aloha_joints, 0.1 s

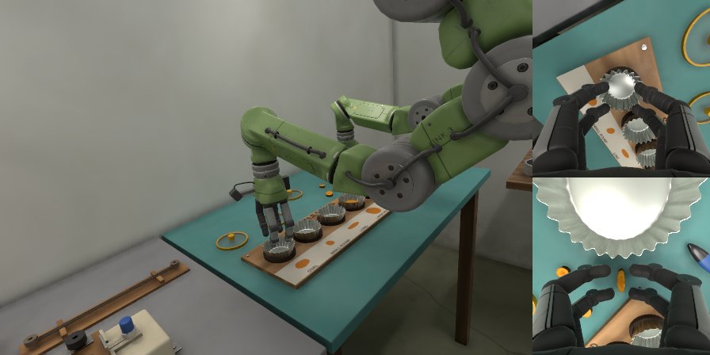R joints 8 1 52 47 137 120 -88, 551 -272 29, 4 -5 -100, -78 -63 0, 22, tips 19 -20 130, 18 18 130, -18 17 130, -18 -17 130. L joints 3 -34 71 72 126 140 -80, 419 217 68, 0 0 -100, 92 -38 0, 34, tips 19 26 147, 18 -25 147, -18 -25 147, -18 25 146. Torso joints 700. Base. Camera -82 623 413, 74 -60 -30, -66 -74 -15
[0.058, -0.585, 1.234, 1.254, 2.203, 2.441, -1.391, 0.27, 0.019, 0.026, 0.147, 0.018, -0.025, 0.147, -0.018, -0.025, 0.147, -0.018, 0.025, 0.146, 0.136, 0.012, 0.908, 0.820, 2.385, 2.094, -1.537, 0.17, 0.019, -0.020, 0.130, 0.018, 0.018, 0.130, -0.018, 0.017, 0.130, -0.018, -0.017, 0.130, 0.700, 0.000, 0.000, 0.000]

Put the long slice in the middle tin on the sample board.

[0.058, -0.585, 1.234, 1.255, 2.203, 2.441, -1.391, 0.28, 0.019, 0.026, 0.147, 0.018, -0.025, 0.147, -0.018, -0.025, 0.147, -0.018, 0.025, 0.147, 0.133, 0.036, 0.830, 0.816, 2.429, 2.009, -1.468, 0.19, 0.019, -0.020, 0.131, 0.018, 0.020, 0.131, -0.018, 0.020, 0.131, -0.018, -0.020, 0.131, 0.700, 0.000, 0.000, 0.000]
